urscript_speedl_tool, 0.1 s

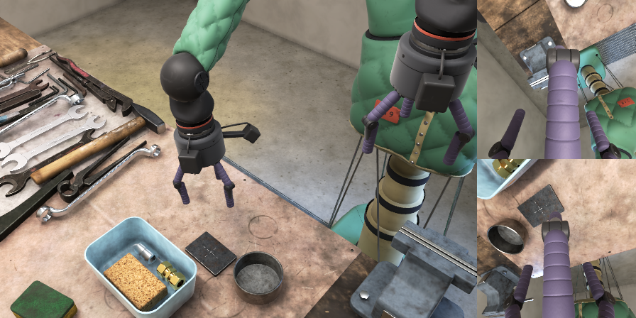R -54 642 583, 14 98 -11, -71 18 68, 87. L 221 404 457, 0 100 0, -74 0 68, 102. Camera 764, 0 69 73, 100 1 0

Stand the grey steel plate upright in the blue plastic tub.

speedl(in_tool([0.084, 0.002, 0.199, 0.06, 0.09, 0.04]), a=5) # right
rq_move(38) # right
speedl(in_tool([0.000, 0.000, 0.000, 0.00, 0.00, 0.00]), a=5) # left
rq_move(0) # left
